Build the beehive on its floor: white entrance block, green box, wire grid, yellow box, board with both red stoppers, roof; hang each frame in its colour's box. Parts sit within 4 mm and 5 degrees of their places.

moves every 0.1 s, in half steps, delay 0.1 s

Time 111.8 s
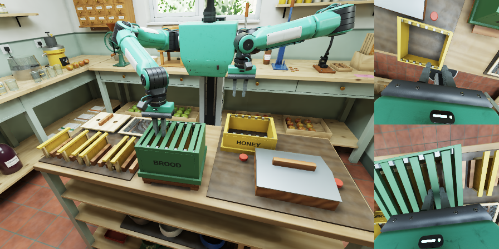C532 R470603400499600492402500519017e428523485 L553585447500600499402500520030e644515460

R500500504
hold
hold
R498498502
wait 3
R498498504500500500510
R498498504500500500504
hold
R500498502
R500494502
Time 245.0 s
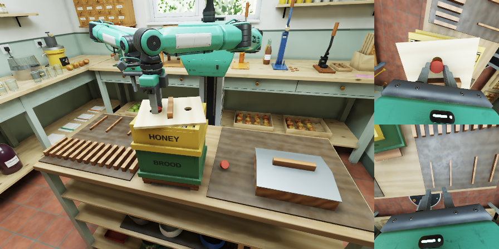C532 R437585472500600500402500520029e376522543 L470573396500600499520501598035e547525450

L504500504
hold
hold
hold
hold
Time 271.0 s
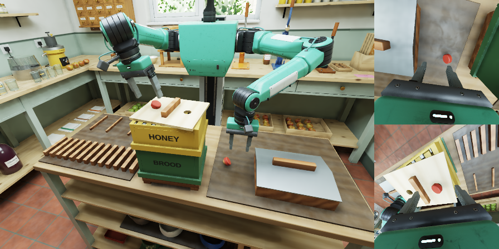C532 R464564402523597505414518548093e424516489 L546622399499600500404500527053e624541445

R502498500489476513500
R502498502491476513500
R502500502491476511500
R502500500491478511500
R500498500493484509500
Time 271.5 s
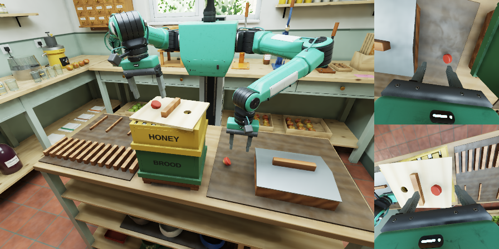C532 R465564401511599500404510526093e425514489 L546622399499600500404499528053e624541445

R500498502494490504500
R498498502496494502500
hold
hold
R500498504
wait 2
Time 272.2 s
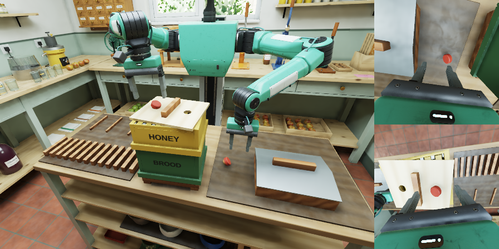C532 R465564401508600498402509520093e425513489 L546622399499600500404499528053e624541445

hold
hold
R496498504 L498498502
L496498502
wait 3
R500498504500494500460
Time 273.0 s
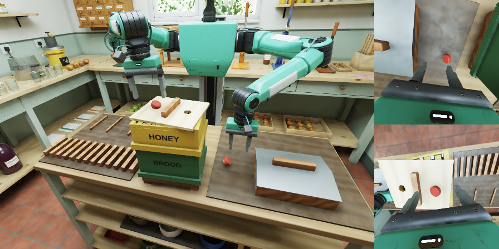C532 R465564401508600498402509520093e425513489 L546622399499600500404499528053e623541445

R500498504500488502500
R501498506500480502500
R503498508498472502500
R503500508498468502500
R502498506500466500500
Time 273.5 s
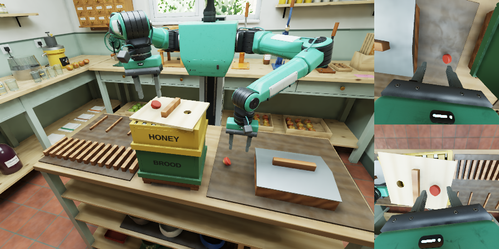C532 R466564401507600499400507502053e425514489 L546622399499600500404499528053e623541445

R502498506500466500500
R502498506498466502500e510500495
R503500508498466502500
R503498508498466502500
R503498508498466502500
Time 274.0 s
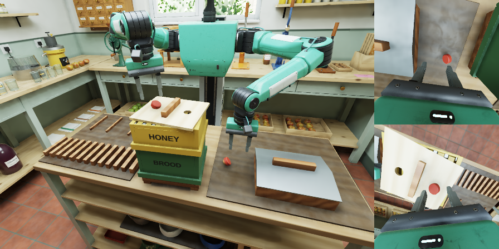C532 R467564402505600500405505469053e426514488 L546622399499600500404499528053e623541445

R502498506498466502500
R501498506500466502500
R503498508500466502500
R503498508498466502500
R503498508498466502500
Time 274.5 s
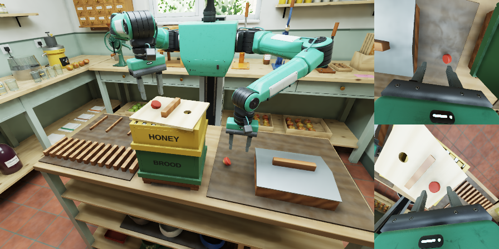C532 R467564403503600501420503440053e426514488 L546622399499600500404499528053e623541445

R502498506498468500500
R502500506498468500500
R501500506500466502500
R502498506500466502500
R502498506498466502500
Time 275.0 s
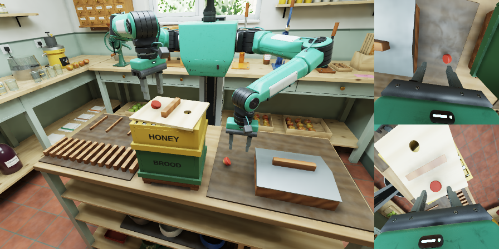C532 R468564404501600500444501417053e426515488 L546622399499600500404499528053e623541445

R503498508498470502500
R501498506500478502500
R498498504500488500500
R500498504500494500500
hold
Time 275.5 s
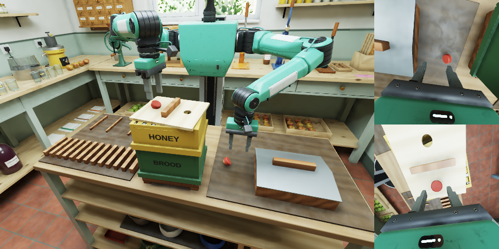C532 R469564405500600500462500407053e426515488 L546622399499600500404499528053e623541445

R498498502500498500500
R498498502
hold
hold
R498514504
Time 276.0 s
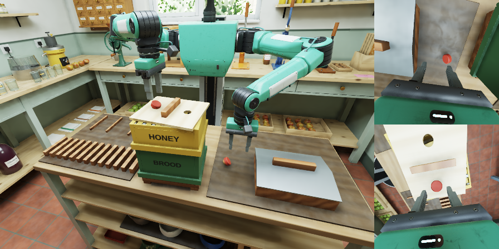C532 R469564405500600500464500407053e426515488 L546622399499600500404499528053e623541445

R498530502
R496534502 L498498502
R498530502
R498528504
R498522504
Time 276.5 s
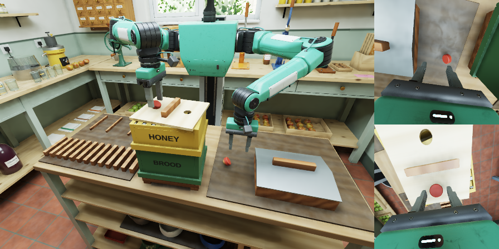C532 R469573404500600500464500407053e424519488 L546622399499600500404499528053e623541445

R500512502
hold
hold
R498498504498500500460
R498498504498500500460
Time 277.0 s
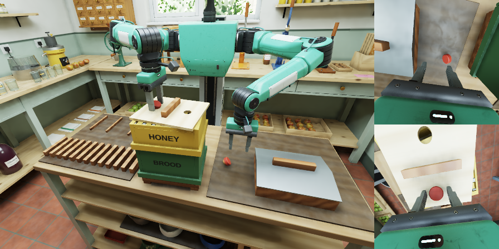C532 R469574404500600500464500407045e424520488 L546622399499600500404499528053e623541445

R498498504500500500460
R500498504500500500490
R500498502500500500490
R498498502500500500490
hold
hold
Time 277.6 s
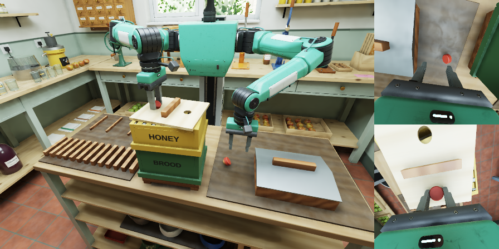C532 R469574404500600500464500407034e424520488 L546622399499600500404499528053e623541445

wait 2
R500490504
R500484504
R500484502
R498486502
R498490504
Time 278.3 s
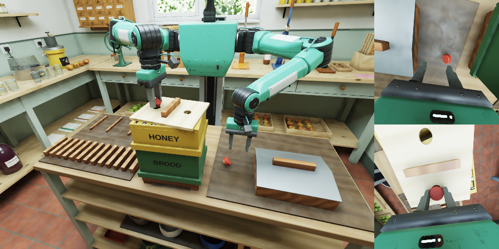C532 R469572404500600500464500407034e425519488 L546622399499600500404499528053e623541445

R498494504e508494497
hold
hold
hold
R500498502498500498500
R500498502498500494500
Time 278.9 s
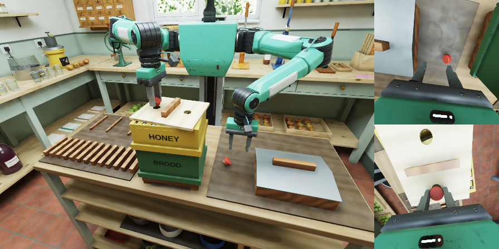C532 R469571404500600500464499407034e425518488 L546622399499600500404499528053e623541445

R498498504498500494500
R498498504498500494500
R500498504497500492500
R500500504497500492500
R500500502498500494500
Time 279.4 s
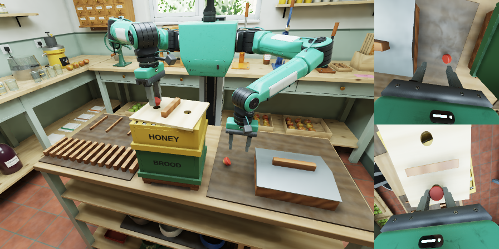C532 R469571404506600497464499407034e421519489 L546622399499600500404499528053e623541445

R500498502498500494500
R500498502497500492500
R500498502497500492500
R500498504498500494500
R500498504498500494500
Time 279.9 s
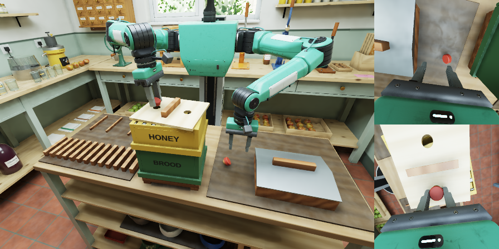C532 R469571404512599495463500407034e419520491 L546622399499600500404499528053e623541445

R500498504496500494500
R500498502496500494500
R498498502497500492500
R498500502497500492500
R500500504498500494500
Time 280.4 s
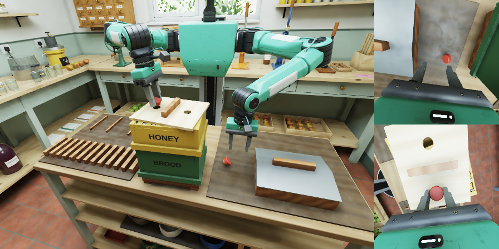C532 R469571404518598492463499407034e415522492 L546622399499600500404499528053e623541445

R502498504498500494500
R500496502497500492500
R500498502497500492500
R500498502498500494500
R500498502498500494500
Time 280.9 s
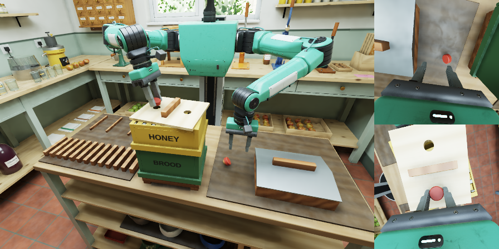C532 R469571404524596490463499407034e413524493 L546622399499600500404499528053e623541445

R500498504498500494500
R500498504498500494500
R500498502497500492500
R500498502497500492500
R500498504498500494500
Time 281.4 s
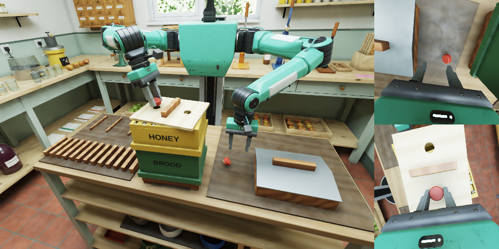C532 R469571404530595488463500407034e410526495 L546622399499600500404499528053e623541445

R500498504498500494500
R500498502495500492500
R500498502495500492500
R500500504498500494500
R500498504498500494500
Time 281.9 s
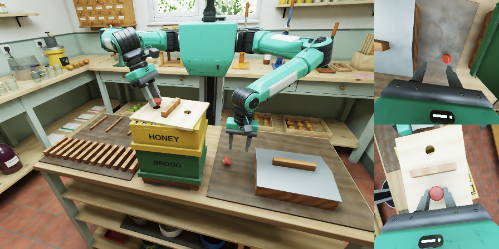C532 R470571404536592485463499407034e408528497 L546622399499600500404499528053e623541445

R500496502498500494500
R500498502498500494500
R500498502498500494500
R500498502498500494500
hold
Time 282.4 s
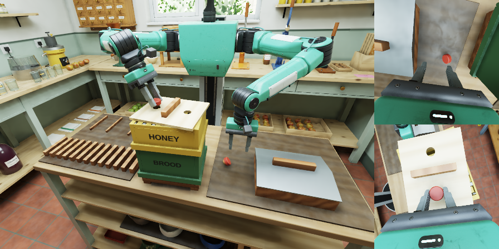C532 R470571404541590483463499407034e406530498 L546622399499600500404499528053e623541445

hold
hold
R500500504
R500502504
R500506502
R500508502
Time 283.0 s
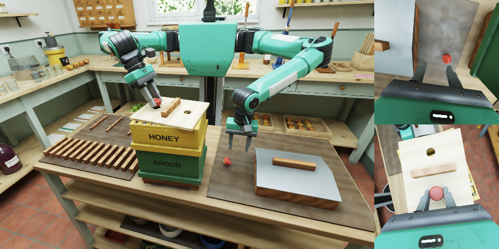C532 R470572404542589482463499407034e406531498 L546622399499600500404499528053e623541445

R500506502
R498504502
R498504504
R500502504
R500496502
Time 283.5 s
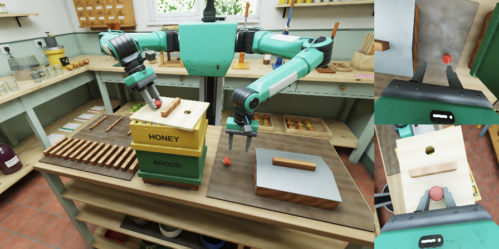C532 R470574404542589482463499407034e405532498 L546622399499600500404499528053e623541445

hold
hold
hold
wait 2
R500498502500500500514
hold
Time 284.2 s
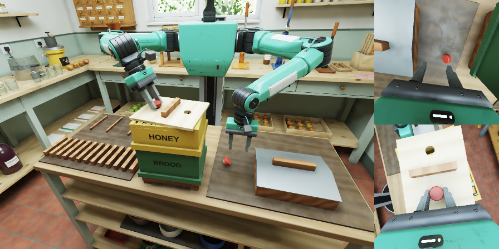C532 R470573404542589483463499407034e406531498 L546622399499600500404499528053e623541445

R500498504
hold
R500490502
R500476502
R500460502500504500500
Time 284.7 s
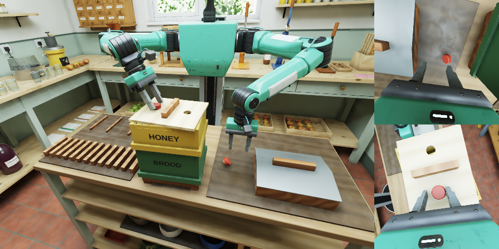C532 R470572404542589483463499407048e406530498 L546622399499600500404499528053e623541445

R502450502502510500500
R506454501506516501488
R508472499508524503500
R508490497508530503500
R508496497508530503500
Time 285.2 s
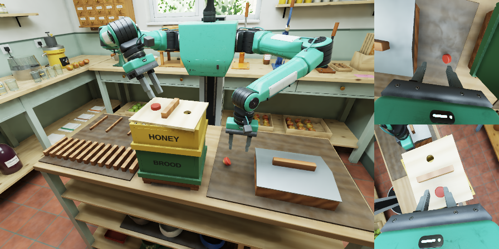C532 R471563403538591481449503414036e408524497 L546622399499600500404499528053e623541445

R508498497510530505500
R508498497510532505500
R510498497508532505500
R510498499508532503500
R508498499510532503500
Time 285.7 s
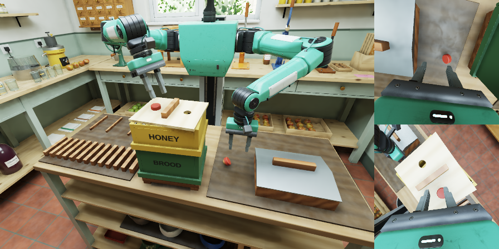C532 R474563402528594480426508433036e413519495 L546622399499600500404499528053e623541445

R508498499510530505500
R508498499508530505500
R508498499508532503500
R508498499510530503500
R508498499510530505500
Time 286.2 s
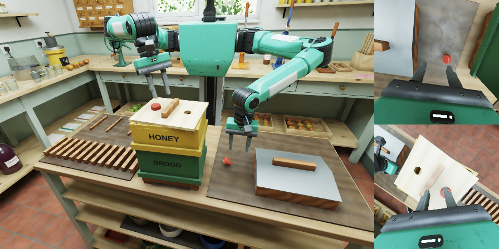C532 R476562401519597482409510460036e419515492 L546622399499600500404499528053e623541445

R510498499508532505500e535484485
R510498501508532503500
R508498501510530503500
R508498501510530505500
R508498499508532505500
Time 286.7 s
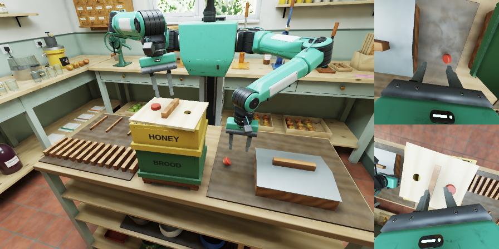C532 R479563400510599487401509489036e428511488 L546622399499600500404499528053e623541445

R508498501508532503500
R508498501510530503500
R508498501510530505500
R508496501508530505500
R508496501508530503500
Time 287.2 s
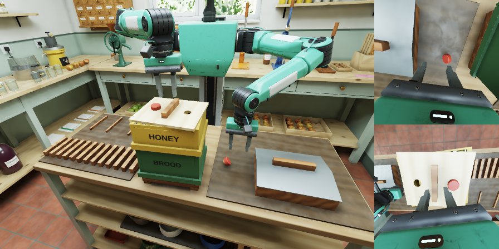C532 R481563399503600495402504520036e436510485 L546622399499600500404499528053e623541445

R506498501508524503500
R502498502504516502500
R502498504502508500500
hold
R498498504500502500500
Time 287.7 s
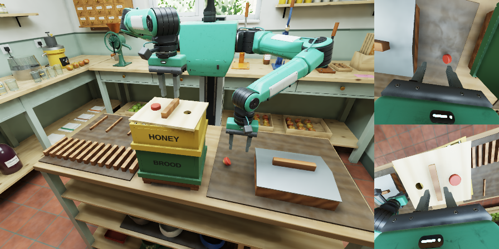C532 R483562399501600500407501536036e441511483 L546622399499600500404499528053e623541445

hold
hold
R498508500500496500500
R498518498500494500500
R498526498500494500500
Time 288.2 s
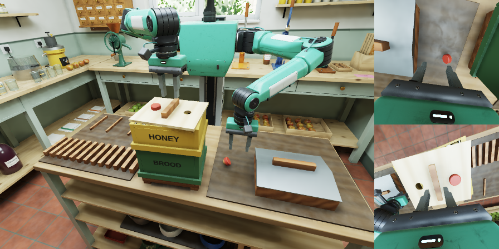C532 R483564398501600500406501535036e441512483 L546622399499600500404499528053e623541445

R496530498500496500500
R496530500
R498526502498498500500
R498522504
R498518504
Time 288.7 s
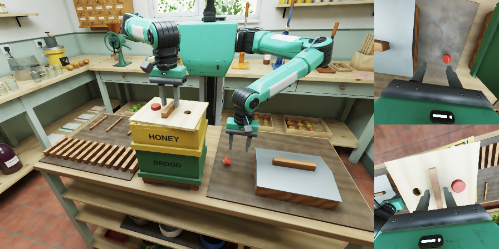C532 R483572397500600499405501532036e440516482 L546622399499600500404499528053e623541445

hold
hold
R498498504500500500464
R498498504
hold
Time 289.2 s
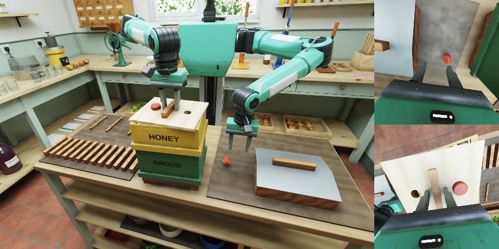C532 R482574397500600500405500532019e440516482 L546622399499600500404499528053e623541445

hold
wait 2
R498494504500498500500
R498490504
R498490504500496500500
R498494504500494500500
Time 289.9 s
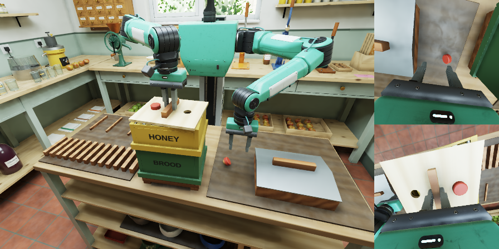C532 R482573397500600500405500530018e440516482 L546622399499600500404499528053e623541445

R498498504500492500500
R498498504500492500500
R498498504500492500500
R496496504500492500500
R496498504498494500500
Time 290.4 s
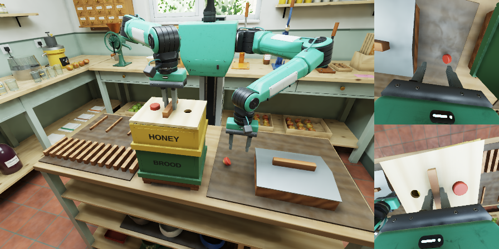C532 R482573398500600500403500523018e440516482 L546622399499600500404499528053e623541445

R498498504498494500500
R498500504
R498502502
R498502502
R498502504
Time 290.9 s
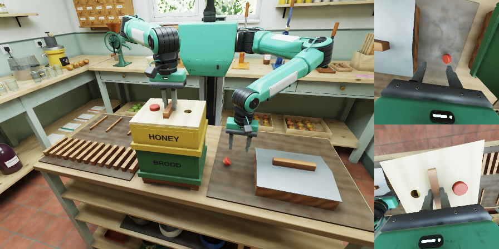C532 R482574398500600500402500520018e440517482 L546622399499600500404499528053e623541445

R498502504500500500500
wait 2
R498502504500500500519 L498498502498504502500
L496500502496510504500
L496502502495518506500
R498496504 L496502502493524509500
R498482504 L494502502493528511500
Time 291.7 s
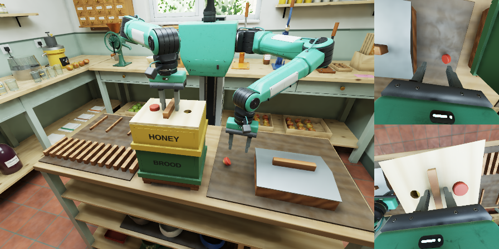C532 R482574398500600500402500520037e439517482 L545623399495600497407497538053e626542446

R498464504 L494502502493530513500
R497440508 L494504504491530513500
R491426517500500500492 L494506504491530513500
R477438538 L492504503491530513500
R465466557e443470533 L492502503491530511500
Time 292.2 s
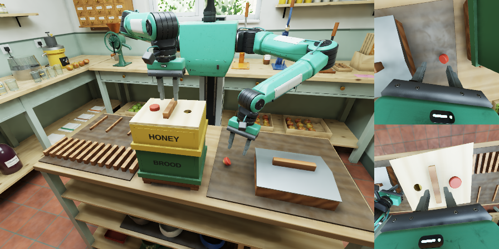C532 R481561400500600500402500520028e437509485 L544624399482598493423491563053e632545449

R454496572e421482543 L492502505493530511500
R449520583e412496548 L494504504493530513500
R447532585e414502551 L494504504491530513500
R449534585 L494502504491530513500
R449532585 L494502504491530513500
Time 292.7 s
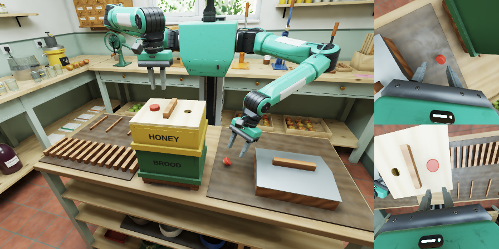C532 R468564420500600499402500520029e413506500 L542626400469595492446489583053e637549451

R449532585 L494504504491530513500
R447532587 L494504504493530511500
R449532585 L494504504493530511500
R449532585 L494504504491530513500
R449532583 L494502504491530513500
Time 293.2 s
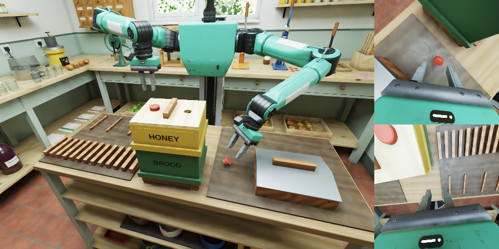C532 R454573443500600499402500520029e393510518 L541627400457590496473491596053e640554453

R449532585e448516569 L495502506491530513500e500514500
R449532583 L495504506491528513500
R453530580 L497504506493528511500
R456528574 L498502504493528511500
R468520555 L498502504495520508500
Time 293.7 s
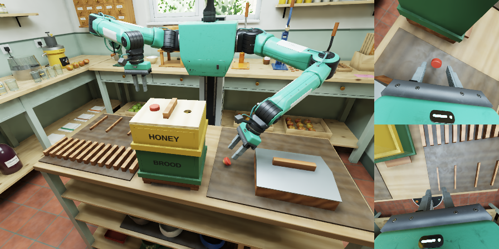C532 R440582465500600499402500520029e379516539 L540628401446584503502498600053e641558455

R481512534 L498500502496510504500
R491504517 L500500502498506502500
R497502508
hold
hold
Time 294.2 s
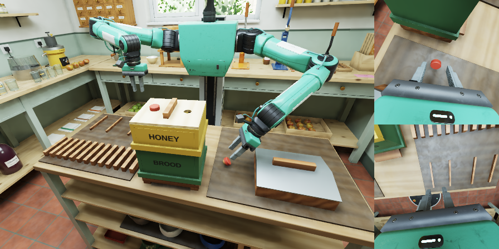C532 R436585472500600500402500520029e377518544 L539629401444583506510500599053e640560455

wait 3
R502498500
hold
R502498502
hold
hold
L500508502
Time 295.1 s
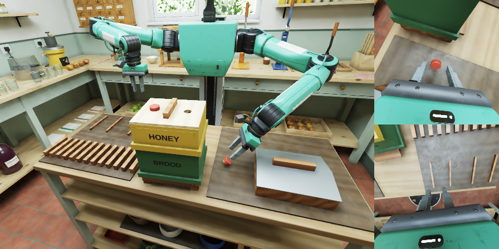C532 R436585472500600500402500520029e377518544 L539629401444583505510500600053e640559455

L498518502
L494528502500498498500
L492534503
L492532503
L492526503
